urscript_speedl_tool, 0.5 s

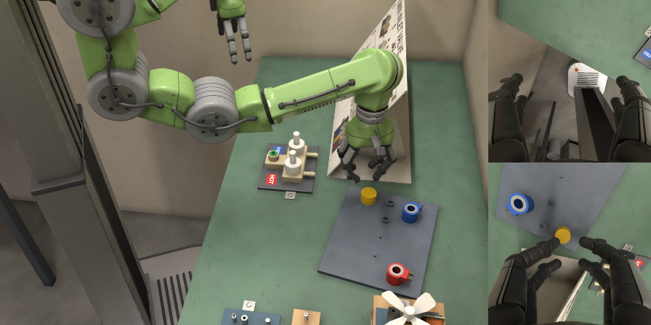R 186 807 800, -2 100 0, -100 -2 -9, 26, tips 18 -21 147, 18 21 146, -18 21 147, -18 -21 146. L -89 718 1208, 0 100 0, 25 0 -97, 126, tips 18 74 147, 18 -74 147, -18 -74 147, -18 74 147. Base. Camera 908, -6 69 72, 100 9 0

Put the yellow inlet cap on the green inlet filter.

speedl(in_tool([0.006, -0.013, 0.052, 0.00, -0.01, 0.00]), a=5) # right
rq_move(203) # right
set_thumb([0.000, 0.000, 0.000]) # right
set_index([0.000, 0.000, 0.000]) # right
set_middle([0.000, 0.000, 0.000]) # right
set_ring([0.000, 0.000, 0.000]) # right
speedl(in_tool([-0.001, 0.000, 0.000, 0.00, 0.00, 0.00]), a=5) # left
rq_move(0) # left
set_thumb([0.000, 0.000, 0.000]) # left
set_index([0.000, 0.000, 0.000]) # left
set_middle([0.000, 0.000, 0.000]) # left
set_ring([0.000, 0.000, 0.000]) # left
set_base([0.000, 0.000, 0.000])
